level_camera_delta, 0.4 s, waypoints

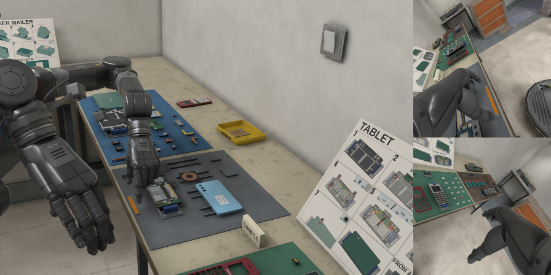R -184 394 537, 0 100 0, 82 0 -58, 96, tips 15 -12 123, 21 106 124, 4 106 125, -13 107 122, -28 104 102. L -178 595 965, -15 99 -7, -41 1 91, 57, tips 15 2 124, 15 -96 125, 7 -44 75, -10 -40 66, -21 -39 60. Base. Camera 647, 1 42 91, 100 -2 0

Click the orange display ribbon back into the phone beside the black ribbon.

R500500500 L495537500501500501501t500501500i500499500m500500500r500500500l500500500 B500500500
